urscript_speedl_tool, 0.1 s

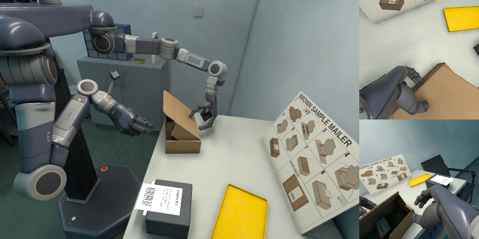R -91 388 519, 73 62 29, 44 -9 -89, 21, tips 15 29 125, 24 64 126, 6 64 125, -10 40 66, -21 39 60. L 102 439 638, -73 64 -24, -68 -69 25, 57, tips 15 -11 124, 24 -83 125, 7 -83 126, -10 -40 66, -21 -39 60. Base. Camera 1319, 3 56 83, 100 -6 0

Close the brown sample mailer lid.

speedl(in_tool([0.053, -0.037, -0.020, -0.07, -0.17, -0.66]), a=5) # right
rq_move(200) # right
set_thumb([0.000, 0.000, 0.000]) # right
set_index([0.000, 0.000, 0.000]) # right
set_middle([0.000, 0.000, 0.000]) # right
set_ring([0.000, 0.000, 0.000]) # right
set_little([0.000, 0.000, 0.000]) # right
speedl(in_tool([0.000, 0.000, 0.000, 0.00, 0.00, 0.00]), a=5) # left
rq_move(104) # left
set_thumb([0.000, 0.000, 0.000]) # left
set_index([0.000, 0.000, 0.000]) # left
set_middle([0.000, 0.000, 0.000]) # left
set_ring([0.000, 0.000, 0.000]) # left
set_little([0.000, 0.000, 0.000]) # left
set_base([0.000, 0.000, 0.00])
